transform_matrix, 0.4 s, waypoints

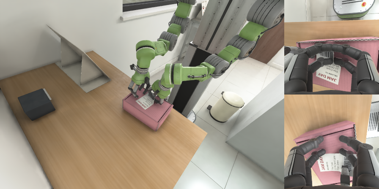R 547 -102 93, 1 -2 -100, -99 15 -2, 35, tips 18 -26 147, 18 25 146, -18 27 146, -18 -24 146. L 501 -19 91, -21 -32 -92, 0 94 -33, 0, tips 18 5 129, 18 -4 129, -18 -3 130, -18 9 132. Base. Camera 963 218 619, -57 -40 -72, -66 74 11
right matrix: -0.148 -0.989 0.015 0.547 -0.989 0.148 -0.015 -0.102 0.013 -0.017 -1.000 0.093; gripper: 0.035; thumb: 0.018 -0.026 0.147; index: 0.018 0.025 0.146; middle: -0.018 0.027 0.146; ring: -0.018 -0.024 0.146
left matrix: -0.978 0.003 -0.209 0.501 0.071 0.945 -0.320 -0.019 0.197 -0.328 -0.924 0.091; gripper: 0.000; thumb: 0.018 0.005 0.129; index: 0.018 -0.004 0.129; middle: -0.018 -0.003 0.130; ring: -0.018 0.009 0.132
base: 0.000 0.000 0.000

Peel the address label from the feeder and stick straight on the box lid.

right matrix: -0.147 -0.989 -0.003 0.543 -0.988 0.147 -0.035 -0.102 0.035 -0.003 -0.999 0.074; gripper: 0.036; thumb: 0.018 -0.026 0.146; index: 0.018 0.026 0.146; middle: -0.018 0.025 0.148; ring: -0.018 -0.033 0.150
left matrix: -0.970 -0.020 -0.243 0.501 0.071 0.931 -0.357 -0.018 0.234 -0.364 -0.902 0.096; thumb: 0.018 -0.012 0.115; index: 0.018 0.023 0.106; middle: -0.018 0.023 0.105; ring: -0.018 -0.020 0.105
